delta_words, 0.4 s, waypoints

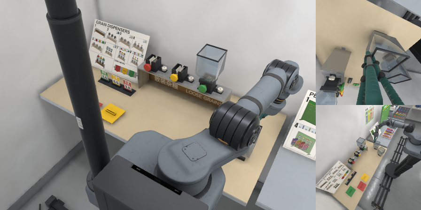R 425 1000 920, -27 95 16, 44 27 -86, 9. Base. Camera 1164, 0 69 72, 100 1 0

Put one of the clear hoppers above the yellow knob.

R right 1 up 72 away 2 cw 17 close 9 B500500500
